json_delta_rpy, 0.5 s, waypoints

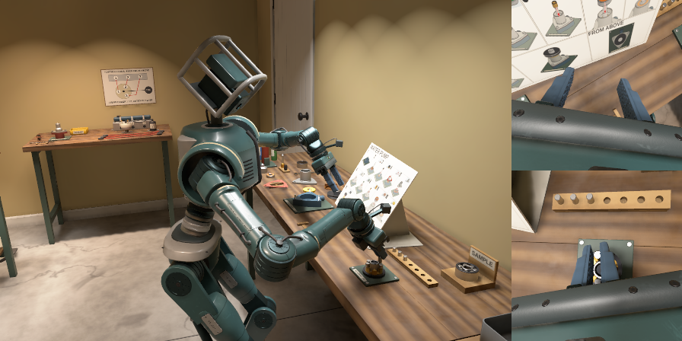R 532 -142 67, 48 34 -81, 57 -82 -1, 11. L 429 190 164, 51 -19 -84, -37 -93 -1, 63. Base. Camera 302 -1280 676, -11 95 -29, 99 11 -3

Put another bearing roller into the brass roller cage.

{"right": {"position": {"x": -1.3, "y": -2.0, "z": -9.2}, "rotation": {"roll": 0.2, "pitch": 0.0, "yaw": -0.4}, "grip": 0.07}, "left": {"position": {"x": 0.0, "y": -0.2, "z": -0.2}}, "base": {"forward": -0.2, "left": 0.2, "turn_left": 0.0}}
